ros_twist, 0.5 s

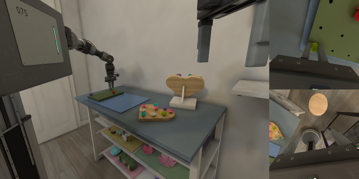R 574 -234 336, 0 0 -100, 0 -100 0, 110. L 222 762 46, 0 0 -100, -62 -78 0, 23. Camera 411 -453 345, 3 97 -26, 100 -4 -5

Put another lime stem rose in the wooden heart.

right_twist: {linear: {x: 0.000, y: 0.000, z: 0.000}, angular: {x: 0.00, y: 0.00, z: 0.00}}
right_gripper: {position: 0.110}
left_twist: {linear: {x: 0.022, y: -0.031, z: 0.077}, angular: {x: 0.00, y: 0.00, z: -0.01}}
left_gripper: {position: 0.023}
